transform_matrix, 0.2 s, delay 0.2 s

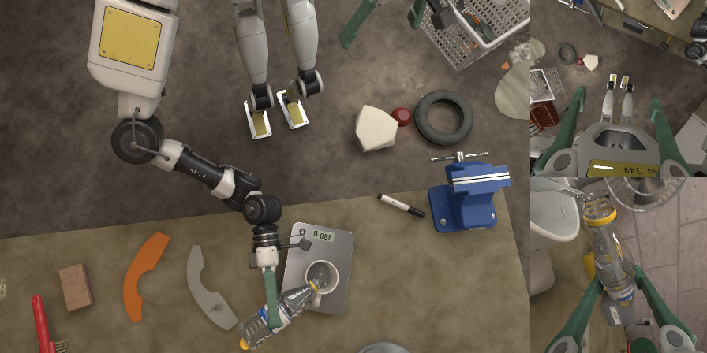R 827 -288 130, 98 -18 -4, 3 -8 100, 54. L 350 61 401, 0 0 -100, 0 -100 0, 124. Camera 676 -266 1045, -18 6 -98, 30 96 0
right matrix: 0.186 0.029 0.982 0.827 0.980 -0.075 -0.184 -0.288 0.069 0.997 -0.042 0.130; gripper: 0.054
left matrix: 1.000 0.000 -0.001 0.350 0.000 -1.000 0.000 0.061 -0.001 0.000 -1.000 0.401; gripper: 0.124

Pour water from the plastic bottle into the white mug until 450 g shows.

right matrix: 0.186 0.023 0.982 0.827 0.981 -0.065 -0.184 -0.288 0.059 0.998 -0.035 0.132; gripper: 0.052
left matrix: 1.000 0.000 0.000 0.350 0.000 -1.000 0.000 0.061 0.000 0.000 -1.000 0.401
